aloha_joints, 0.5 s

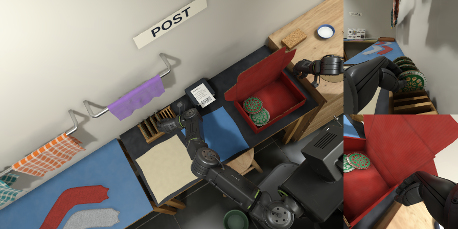R joints 84 100 -86 137 66 -57 40, 395 -345 152, 1 0 -100, 100 9 0, 4, tips 13 31 105, 18 47 105, 3 48 106, -11 48 102, -23 50 92. L joints 93 12 -135 58 -132 71 -8, 733 246 84, 72 11 -68, -3 -98 -19, 2, tips 13 -32 104, 18 -47 104, 3 -47 105, -10 -47 102, -24 -45 92. Torso joints 658. Base. Camera 138 340 1502, 38 -10 -92, -67 -72 -19
[1.619, 0.218, -2.353, 1.017, -2.304, 1.245, -0.139, 0.03, 0.013, -0.032, 0.104, 0.018, -0.047, 0.104, 0.003, -0.047, 0.105, -0.010, -0.047, 0.102, -0.024, -0.045, 0.092, 1.460, 1.742, -1.503, 2.392, 1.152, -0.995, 0.691, 0.05, 0.013, 0.031, 0.105, 0.018, 0.047, 0.105, 0.003, 0.048, 0.106, -0.011, 0.048, 0.102, -0.023, 0.050, 0.092, 0.658, 0.000, 0.000, 0.000]

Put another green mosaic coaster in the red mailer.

[1.672, 0.240, -2.345, 1.071, -2.290, 1.268, -0.158, 0.00, 0.014, -0.046, 0.098, 0.018, -0.040, 0.101, 0.004, -0.039, 0.102, -0.010, -0.043, 0.100, -0.022, -0.043, 0.092, 1.460, 1.744, -1.503, 2.393, 1.152, -0.994, 0.690, 0.05, 0.013, 0.031, 0.105, 0.018, 0.047, 0.106, 0.003, 0.048, 0.106, -0.011, 0.049, 0.102, -0.023, 0.051, 0.092, 0.658, 0.000, 0.000, 0.000]
